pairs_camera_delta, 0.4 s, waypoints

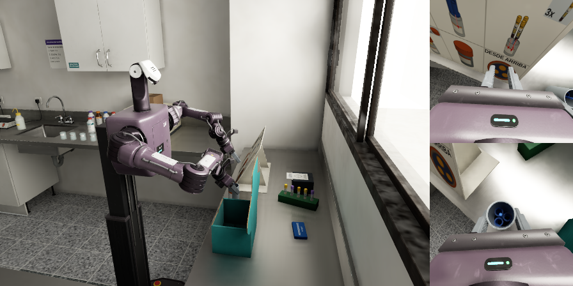R 97 236 1538, 54 63 56, 51 28 -81, 54. L 131 93 1718, 59 74 32, 9 34 -94, 28. Base. Camera 837, -3 -94 -34

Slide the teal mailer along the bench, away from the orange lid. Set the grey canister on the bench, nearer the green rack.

R: position x=+0 y=+6 z=+2 grip=-10 | L: position x=-1 y=+0 z=+0 | base forward=+0 left=+0 turn_left=+0.0
